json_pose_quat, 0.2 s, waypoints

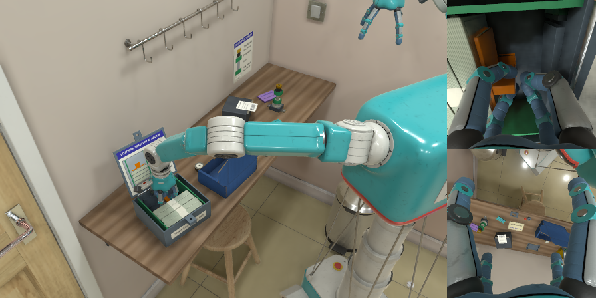R 288 -13 535, 0 0 -100, 0 100 0, 126, tips 0 -73 123, 72 0 123, 0 72 123, -72 0 123. L 376 688 53, 4 1 -100, 52 85 3, 7, tips 0 7 121, 16 0 123, 0 -14 122, -8 0 123. Base. Camera -461 878 1011, 67 -33 -66, -44 -90 0
{"right": {"position": [0.288, -0.013, 0.535], "rotation": [0.001, 0.000, -1.000, -0.001], "gripper": 0.126, "thumb": [0.000, -0.073, 0.123], "index": [0.072, 0.000, 0.123], "middle": [0.000, 0.072, 0.123], "ring": [-0.072, 0.000, 0.123]}, "left": {"position": [0.376, 0.688, 0.053], "rotation": [0.017, 0.272, 0.962, 0.012], "gripper": 0.007, "thumb": [0.000, 0.007, 0.121], "index": [0.016, 0.000, 0.123], "middle": [0.000, -0.014, 0.122], "ring": [-0.008, 0.000, 0.123]}, "base": [0.000, 0.000, 0.000]}

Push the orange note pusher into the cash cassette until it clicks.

{"right": {"position": [0.289, -0.010, 0.535], "rotation": [0.001, 0.000, -1.000, 0.000]}, "left": {"position": [0.375, 0.689, 0.038], "rotation": [0.016, 0.274, 0.961, 0.013], "gripper": 0.000, "thumb": [0.000, 0.005, 0.120], "index": [0.011, 0.000, 0.121], "middle": [0.000, -0.009, 0.121], "ring": [-0.006, 0.000, 0.121]}}
